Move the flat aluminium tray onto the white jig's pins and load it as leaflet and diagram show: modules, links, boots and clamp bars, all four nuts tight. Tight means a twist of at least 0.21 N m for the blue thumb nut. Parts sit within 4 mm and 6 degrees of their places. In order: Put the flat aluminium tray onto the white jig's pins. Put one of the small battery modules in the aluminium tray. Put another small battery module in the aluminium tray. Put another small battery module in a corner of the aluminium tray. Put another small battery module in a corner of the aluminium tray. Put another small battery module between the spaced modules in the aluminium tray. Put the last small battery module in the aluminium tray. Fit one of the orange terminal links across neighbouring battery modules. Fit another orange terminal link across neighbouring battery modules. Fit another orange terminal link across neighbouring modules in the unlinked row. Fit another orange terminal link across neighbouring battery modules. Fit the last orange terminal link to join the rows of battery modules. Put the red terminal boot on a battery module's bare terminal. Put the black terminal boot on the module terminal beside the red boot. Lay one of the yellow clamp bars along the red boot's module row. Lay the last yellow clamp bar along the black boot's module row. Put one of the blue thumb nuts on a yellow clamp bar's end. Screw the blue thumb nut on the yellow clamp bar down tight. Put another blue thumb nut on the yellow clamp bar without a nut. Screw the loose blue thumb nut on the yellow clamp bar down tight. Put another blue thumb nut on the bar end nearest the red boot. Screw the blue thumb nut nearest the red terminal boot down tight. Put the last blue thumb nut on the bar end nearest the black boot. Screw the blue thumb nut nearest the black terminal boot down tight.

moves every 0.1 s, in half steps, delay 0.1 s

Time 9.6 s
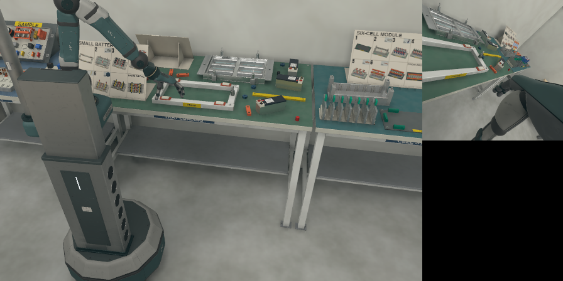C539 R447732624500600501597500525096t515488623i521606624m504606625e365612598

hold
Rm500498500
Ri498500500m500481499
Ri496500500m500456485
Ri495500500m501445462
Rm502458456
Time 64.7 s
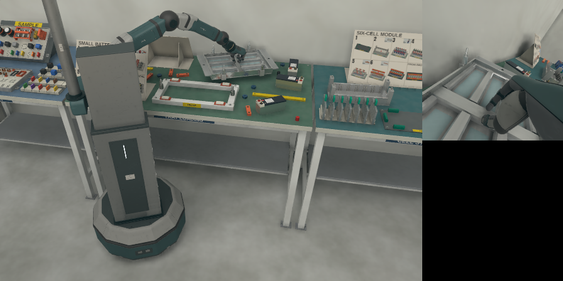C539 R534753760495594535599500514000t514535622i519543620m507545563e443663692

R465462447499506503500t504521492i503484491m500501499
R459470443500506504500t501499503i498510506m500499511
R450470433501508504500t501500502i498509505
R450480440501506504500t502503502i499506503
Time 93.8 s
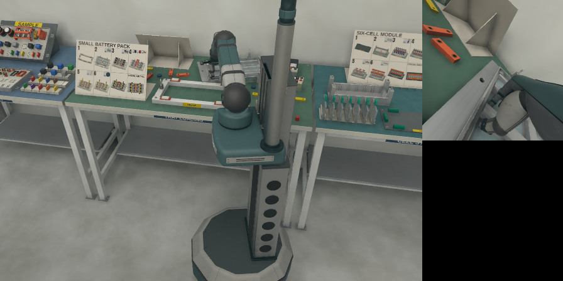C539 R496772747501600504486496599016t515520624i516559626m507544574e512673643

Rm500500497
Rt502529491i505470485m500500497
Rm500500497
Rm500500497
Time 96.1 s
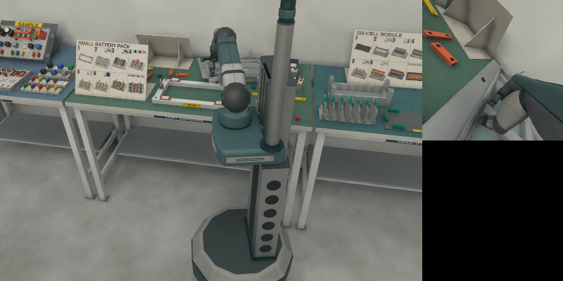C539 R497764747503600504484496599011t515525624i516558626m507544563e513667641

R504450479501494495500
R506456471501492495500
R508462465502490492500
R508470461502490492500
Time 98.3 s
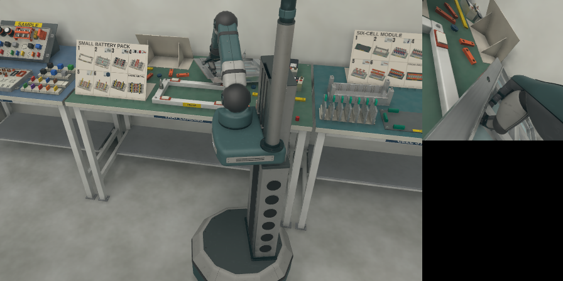C539 R498758727515598509466497594012t515525624i516558626m507545563e512647631

R486508471495494496500t504529489i505471485
R482510469494494497500
R478510466491494496500
R476510466489494497500
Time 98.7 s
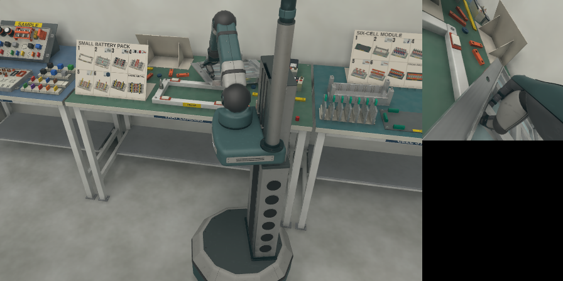C539 R494760721517598506461501592011t515525624i516558626m507545563e510646630

R475506464489494497500
R475500464492494498500
R472496463495494499500
R470494464496494500500
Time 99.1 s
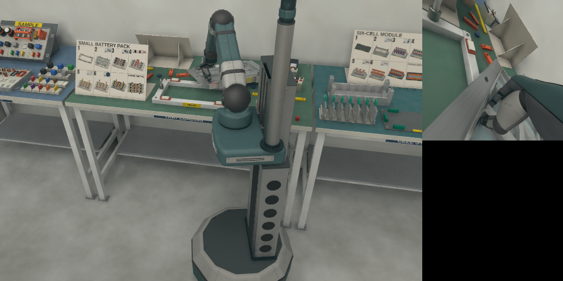C539 R489761714518598501457507590011t515526624i516559626m507545563e508644628

R469492462496496500500
R469490462497496502500
R466488464
R465486467498498504500
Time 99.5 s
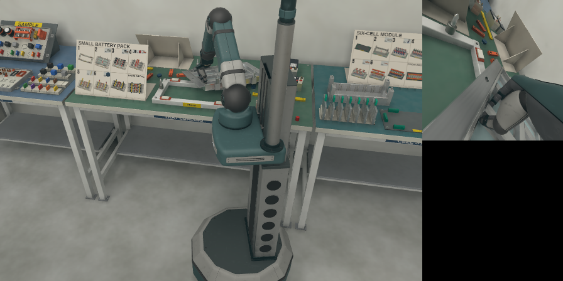C539 R484760708517598500455508589011t515526624i516559626m507545563e506642625

R463484468
R464484470496500505500
R463482473496500505500
R461480476496500505500
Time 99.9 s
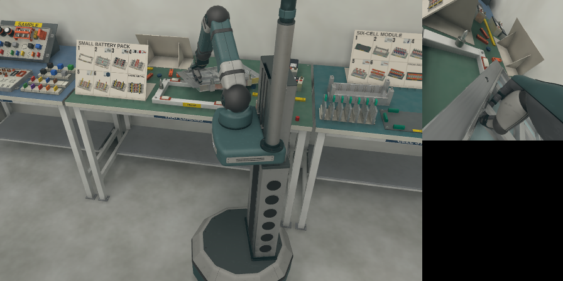C539 R476757702514599499454508588011t515526624i516559626m507545563e503638621

R461482476496502505500
R460482479494502506500
R458482483494504506500
R457482485494504506500
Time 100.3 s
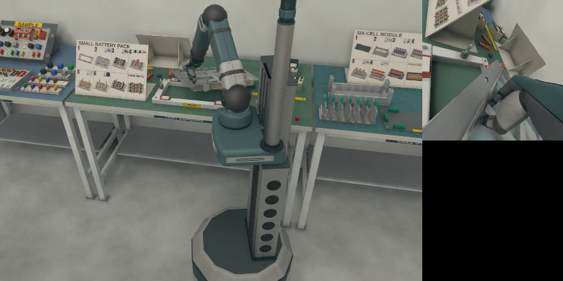C539 R468754698510599495455509589011t516526624i516559626m507545563e500636618

R459484489494504506500
R458484492494506506500
R459486496492506507500
R460488498491506505500
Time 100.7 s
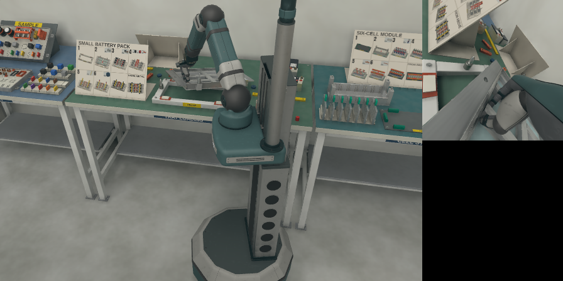C539 R459752696506599490459511590011t516526624i516559626m507545563e497637617

R459490501494508506500
R460490502494508506500
R461492504494508506500
R460494507494508506500
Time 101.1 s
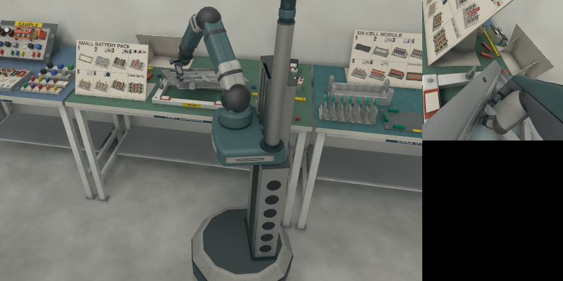C539 R451752697501599485464514592011t516526624i516559626m507545563e494639619

R463494508496508505500
R467496507496506505500
R471494505496506505500
R475496505498506504500
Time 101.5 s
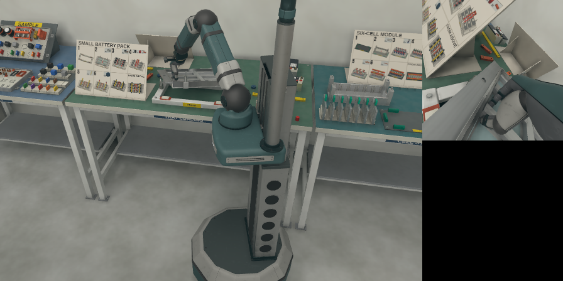C539 R445752699497598482468516593011t516526624i516559626m507545563e491643620

R480494505498504504500
R483494503499504503500
R487494501
hold
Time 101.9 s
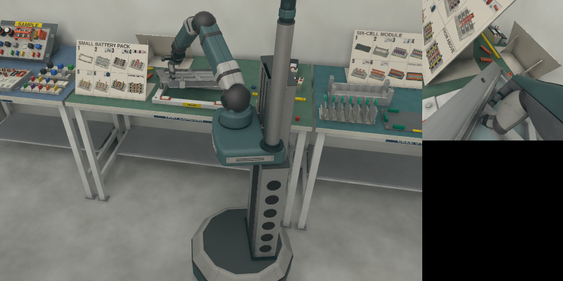C539 R441752701495598481470517594011t516526624i516559626m507545563e490644621

R495494499
hold
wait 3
R496492498497500499500
hold
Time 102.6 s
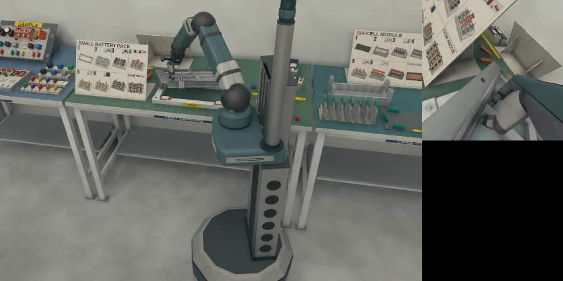C539 R441753701495598481470517594011t516526624i516559626m507545563e490645621

R495492496
R494492494
R493494492
hold
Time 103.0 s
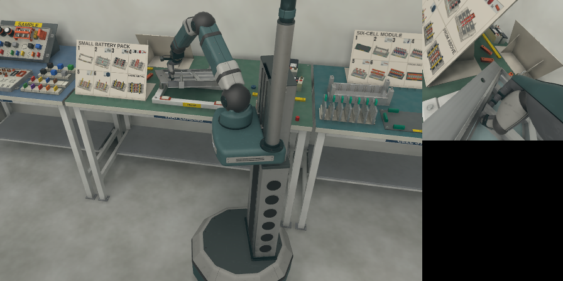C539 R441753700495598480470518594011t516526624i516559626m507545563e489645621

R494496494
R495496496
R495498496
R496498498501502502500
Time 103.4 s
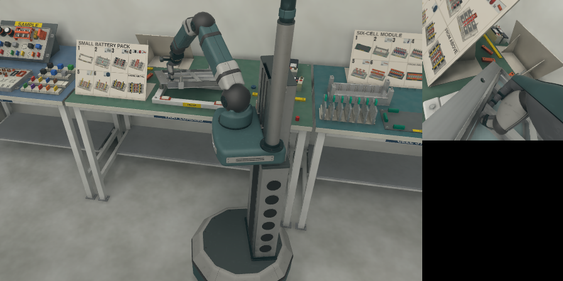C539 R440753699495598480470518594011t516526624i516559626m507545563e489645621

R496500498502502503500
R499502498505502504500
R499504498506502506500
R501506497507502505500
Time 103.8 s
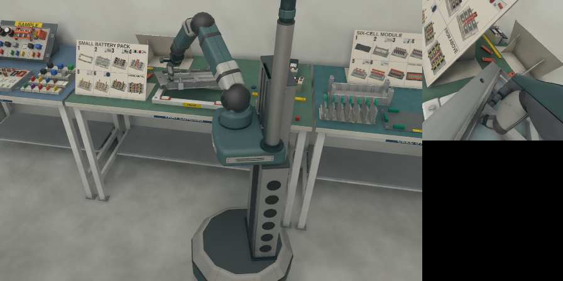C539 R440755699493598482471515595011t516526624i516559626m507545563e489645621

R501508497508502507500
R501510497508504507500
R503510498507502505500
R503510498507502505500
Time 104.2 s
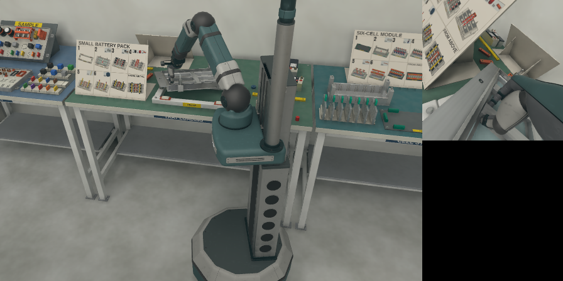C539 R440757699489599487472509596011t516526624i516559626m507545563e489645621

R501510497508502507500
R501508497508502507500
R501508497507502505500
R501508497506500503500
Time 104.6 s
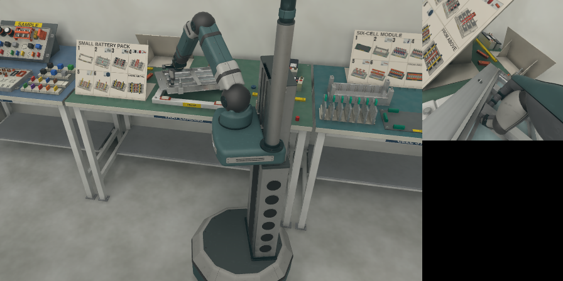C539 R440759700484599494473501596011t516526624i516559626m507545563e489645621

R501508497506500503500
R501506497505502504500
R499504498
R499502498501500502500
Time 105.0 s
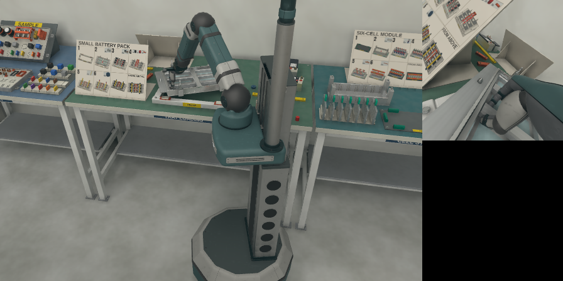C539 R440761700482598498474497596011t516526624i516559626m507545563e489645622

hold
hold
R498504497t501521494i504476490
Rt500507498i501492497
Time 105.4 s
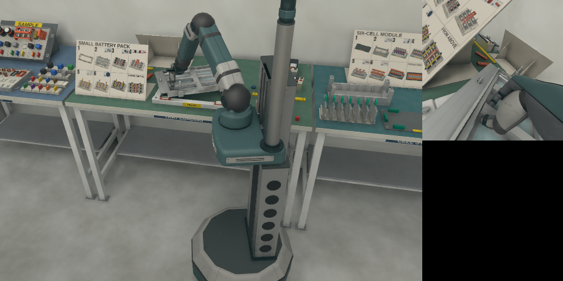C539 R440762700481598498474497596011t516526624i516559626m507545563e489646622

Rt500499500i500501500
Rt500497500i500503500
Rt501495500i500504500
Rt500488500i500516499m500498503
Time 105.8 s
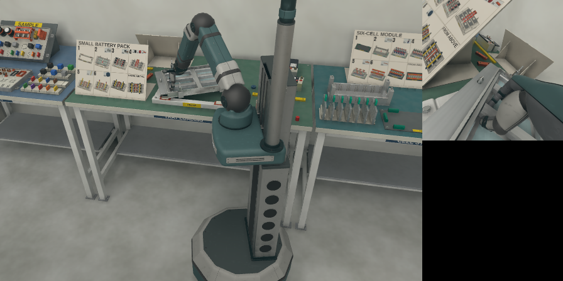C539 R440762699481598498474497596015t516524624i516563626m507545563e489646622

Rt500493501i500516499m500499503
R500500500t499498500i499510499m499499508
Ri500502500m499499507
Rt500502500i500498500m500500506
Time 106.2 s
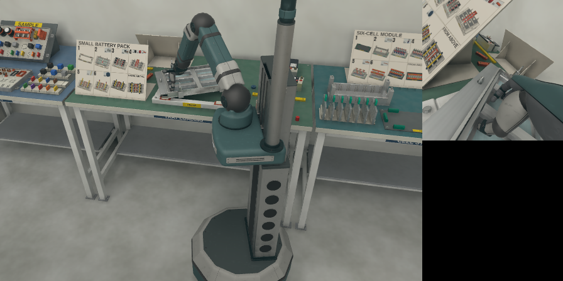C539 R440762699481598498474497596028t515517624i515577625m506543570e489646622

R500496500m500500504
R505472501502500499500
R519450505t500501500
R551458512503500494500
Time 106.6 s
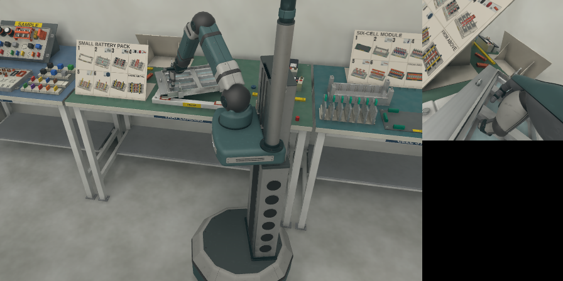C539 R442756700482598499474496596026t515518624i515575625m506543574e491642620

R582482522503500489500
R597494528504502486500
R599496528504502486500
R600496526504502486500
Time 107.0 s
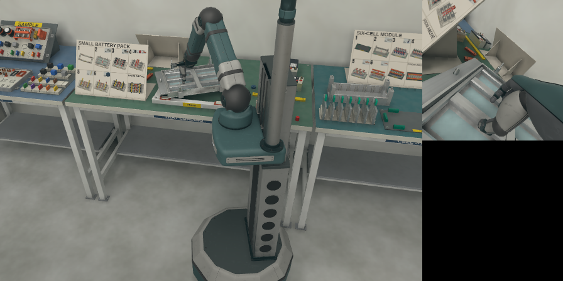C539 R461754705491600502474496597026t515518624i515575625m506543574e499639620

R601498527501502486500
R602498529501502486500
R604496528501500486500
R603496526501500486500
